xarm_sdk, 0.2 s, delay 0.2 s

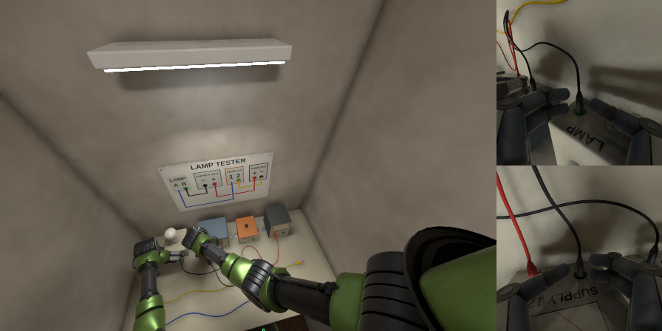R 477 115 912, 6 19 -98, -4 98 19, 24, tips 0 -21 130, 12 20 130, -12 20 131. L 477 262 910, 2 -56 -83, 12 83 -55, 25, tips 0 21 129, 12 -20 131, -12 -20 130. Base. Camera 115 -16 1843, 71 -16 -68, -22 -98 0
right.set_servo_cartesian([477.3, 114.7, 911.6, 169.2, 4.1, -178.3])
right.set_gripper_position(163)
right.move_thumb(0.0, -21.1, 129.8)
right.move_index(11.5, 20.5, 130.4)
right.move_middle(-11.5, 20.0, 130.6)
left.set_servo_cartesian([476.7, 261.9, 910.4, -146.5, 5.1, 174.8])
left.set_gripper_position(165)
left.move_thumb(0.0, 21.4, 129.3)
left.move_index(11.5, -20.4, 130.5)
left.move_middle(-11.5, -20.0, 130.5)
base.move(0.0, 0.0, 0.0)

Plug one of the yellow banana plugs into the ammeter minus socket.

right.set_servo_cartesian([449.2, 23.9, 921.5, 169.2, 2.7, -200.2])
right.set_gripper_position(164)
right.move_thumb(0.0, -21.0, 129.8)
right.move_index(11.5, 20.4, 130.3)
right.move_middle(-11.5, 20.4, 130.8)
left.set_servo_cartesian([439.0, 282.3, 921.5, -150.7, 0.8, 195.2])
left.set_gripper_position(166)
left.move_thumb(0.0, 21.3, 129.2)
left.move_index(11.5, -21.0, 130.3)
left.move_middle(-11.5, -20.5, 130.6)
base.move(0.1, -0.1, 0.0)
